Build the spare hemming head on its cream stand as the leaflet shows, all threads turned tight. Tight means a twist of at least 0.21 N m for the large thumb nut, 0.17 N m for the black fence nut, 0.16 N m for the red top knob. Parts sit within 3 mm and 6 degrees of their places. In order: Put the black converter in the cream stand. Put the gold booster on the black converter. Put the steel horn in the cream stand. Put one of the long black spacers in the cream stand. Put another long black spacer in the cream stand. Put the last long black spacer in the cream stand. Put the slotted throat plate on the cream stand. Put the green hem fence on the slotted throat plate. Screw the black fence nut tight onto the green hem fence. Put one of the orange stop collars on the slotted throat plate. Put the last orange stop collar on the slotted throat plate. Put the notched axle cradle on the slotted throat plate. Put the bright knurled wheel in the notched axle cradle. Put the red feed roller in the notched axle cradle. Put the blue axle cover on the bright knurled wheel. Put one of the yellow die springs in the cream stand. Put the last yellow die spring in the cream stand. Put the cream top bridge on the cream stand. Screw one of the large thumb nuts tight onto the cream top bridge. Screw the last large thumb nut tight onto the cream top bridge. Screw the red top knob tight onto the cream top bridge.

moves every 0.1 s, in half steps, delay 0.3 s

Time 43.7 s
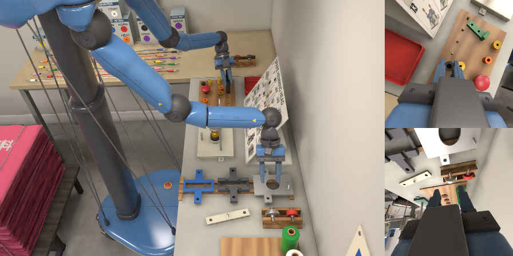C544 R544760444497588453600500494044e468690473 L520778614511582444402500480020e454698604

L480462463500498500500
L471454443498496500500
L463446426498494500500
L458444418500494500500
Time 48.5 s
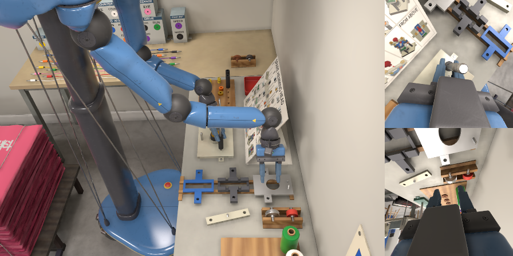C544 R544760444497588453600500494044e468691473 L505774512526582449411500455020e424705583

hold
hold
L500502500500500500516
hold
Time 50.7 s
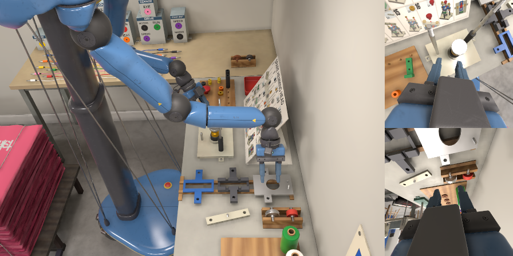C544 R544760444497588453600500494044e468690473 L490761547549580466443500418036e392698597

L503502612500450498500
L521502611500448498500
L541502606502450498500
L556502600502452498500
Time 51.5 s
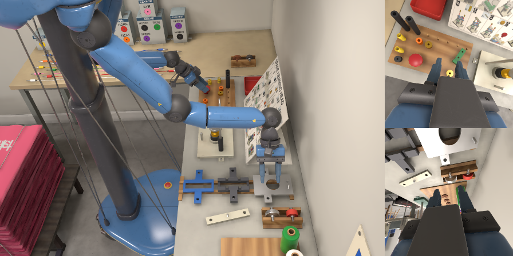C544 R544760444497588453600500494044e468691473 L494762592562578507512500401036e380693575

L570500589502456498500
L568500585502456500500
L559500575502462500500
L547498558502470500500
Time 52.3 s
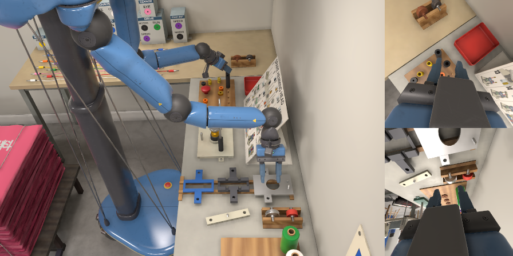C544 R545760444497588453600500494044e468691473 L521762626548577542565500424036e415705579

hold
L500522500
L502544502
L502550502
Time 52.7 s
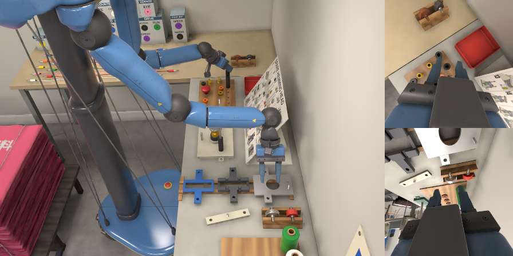C544 R544760444497588453600500494044e468690473 L521762627548577543567500425036e417705580

L500550500
L498546500
L498536500
L500520498
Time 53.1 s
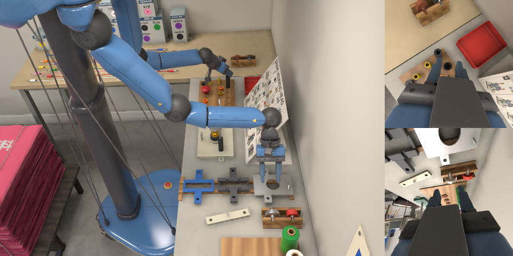C544 R545760444497588453600500494044e468690473 L522771627548577543567500425036e419705580

hold
L500500500
hold
hold
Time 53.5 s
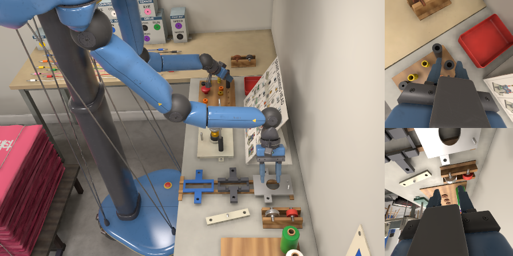C544 R544760444497588453600500494044e468690473 L522778627548577543567500425036e421705581

hold
hold
L500498502
hold
hold
hold
L500498500500500500474
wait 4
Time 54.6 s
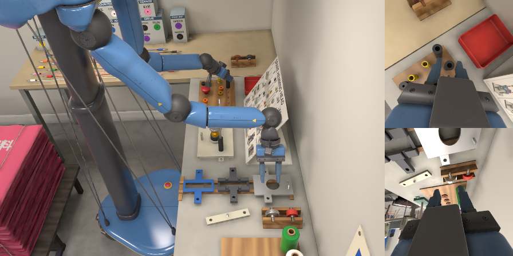C544 R544760444497588453600500494044e468690473 L522778627548577543567500425036e421705581

hold
L498492498
L498476496500502498500
L497464486500504498500
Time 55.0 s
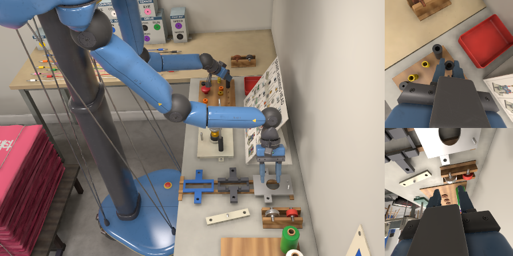C544 R544760444497588453600500494044e468690473 L522778627548577543567500425021e421705581

L495464472500508500500
L492462452500512500500
L489456432500518500500
L486450419500522500500
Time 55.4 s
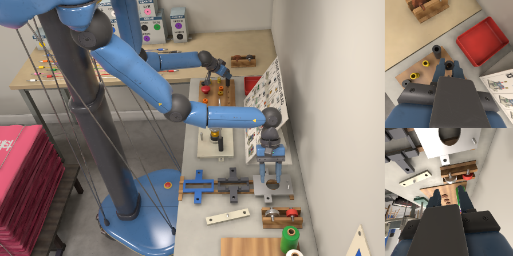C544 R545760444497588453600500494044e468690473 L521772625549577542565500424021e419705580

L486446413500524500500
L486444411500526500500
L486446411500526500500
L484446411500524500500
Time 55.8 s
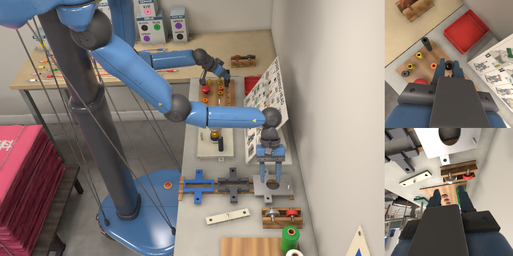C544 R544760444497588453600500494044e468690473 L518762610554577535554500416021e410704580

L484444411498524500500
L486444411498526500500
L486446409500526500500
L486444409500526500500
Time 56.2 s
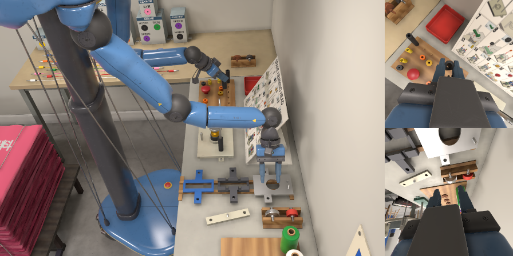C544 R544760444497588453600500494044e468690473 L515750590559577524537501407021e401702584

L484444409500524500500
L484446409498524500500
L486446409498526500500
L486450413500524500500
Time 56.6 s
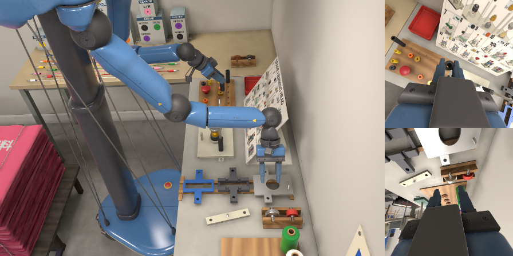C544 R544760444497588453600500494044e468690473 L511738570563577513519501402021e400701591

L487460423500522500500
L491480442498518500500
L495506470498510500500
L498516490500504500500
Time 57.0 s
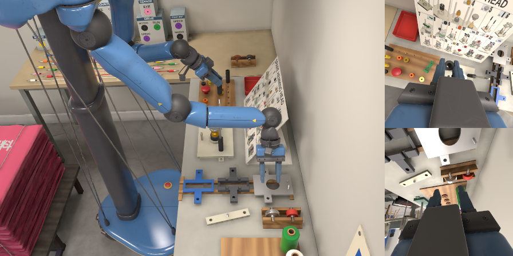C544 R544760444497588453600500494044e468690473 L508727551564577501501501400021e406702595

L500510498
hold
hold
hold
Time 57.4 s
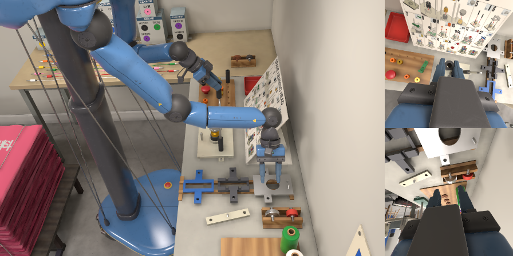C544 R544760444497588453600500494044e468690473 L507727545564577496494500400021e408703595

L500508500
L500516500
L500520502
L500522502
L498524500
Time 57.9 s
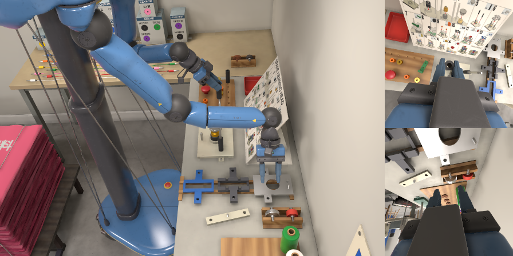C544 R544760444497588453600500494044e468690473 L507728545564577496494500400021e408703595

L498526500
L500528500
L500532500
L500544500
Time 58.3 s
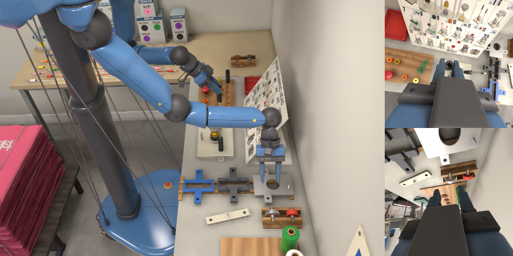C544 R544760444497588453600500494044e468690473 L507733546564577496494500400021e407703596

L500556500
L498560500
L498560500
L500562500
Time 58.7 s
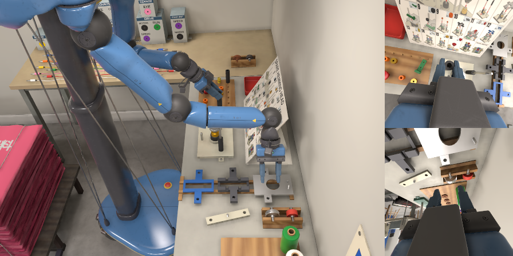C544 R544760444497588453600500494044e468690473 L507741546564577497494500400021e406702596

L500562500
L498560500
L498560500
L500560500
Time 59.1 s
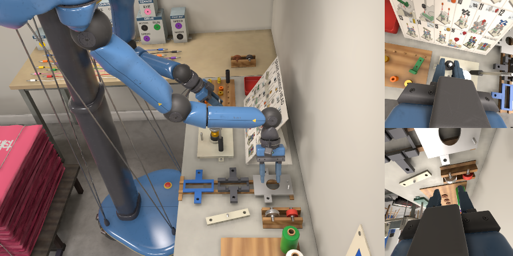C544 R544760444497588453600500494044e468690473 L507755546564577497494500400021e407702596

L500556500
L498542500
L498528500
L498514500
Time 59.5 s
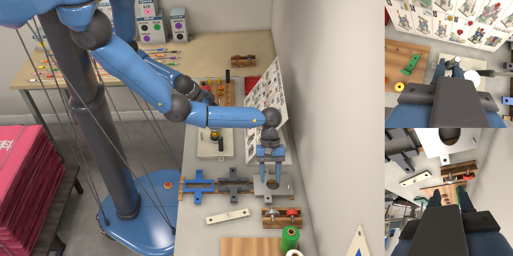C544 R544760444497588453600500494044e468691473 L507769546564577496494500400021e408703595

hold
hold
L500502502500500502515
hold
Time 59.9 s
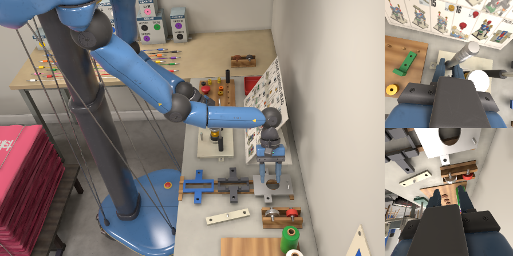C544 R544760444497588453600500494044e468690473 L507776545564577496494500400021e410703594

hold
hold
hold
L500498500
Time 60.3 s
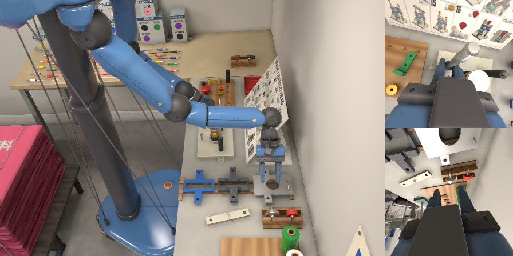C544 R544760444497588453600500494044e468690473 L507776545564577496494500400021e410703593

L492488500
L478470501
L472452501
L480436501500502500500
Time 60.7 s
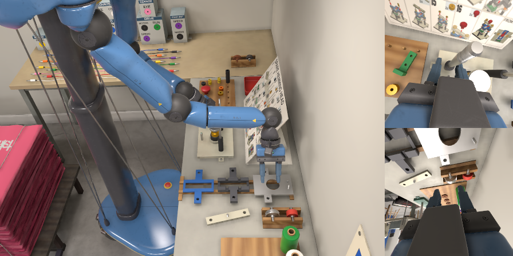C544 R545760444497588453600500494044e468691473 L507776546564577496494500400036e410703593

L492422498500504500500
L498406498500504500500
L502396506500506500500
L505394516500508502500
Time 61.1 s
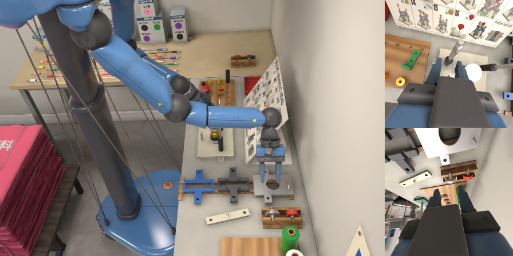C544 R544760444497588453600500494044e468690473 L503766546564577496493500400036e406702598

L510406536500510502500
L515426561500512502500
L518454581500514502500
L520480591500514502500
